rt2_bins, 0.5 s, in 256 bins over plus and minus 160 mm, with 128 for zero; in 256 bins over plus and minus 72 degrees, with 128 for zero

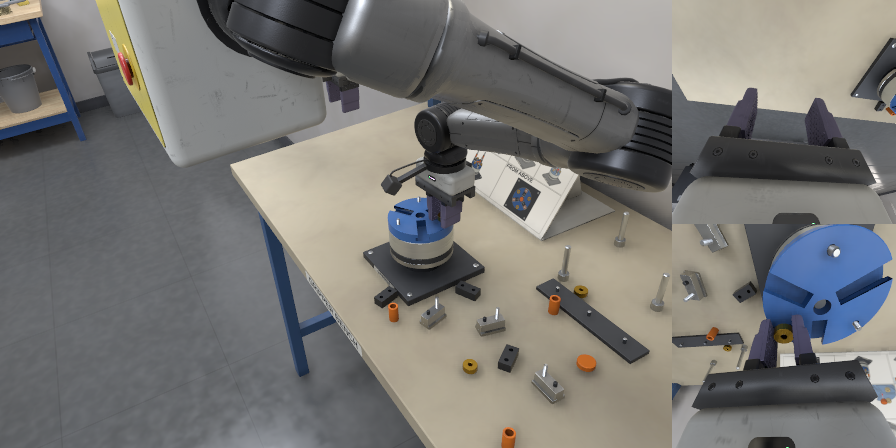R 344 -14 133, 0 0 -100, -7 100 0, 22. L 350 358 229, 0 0 -100, -6 -100 0, 60. Base. Camera -140 -662 698, 32 75 -58, 88 -46 -11

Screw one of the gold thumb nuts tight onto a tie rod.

0 128 128 128 128 128 27 255 128 128 128 128 128 128 91 128 128 128
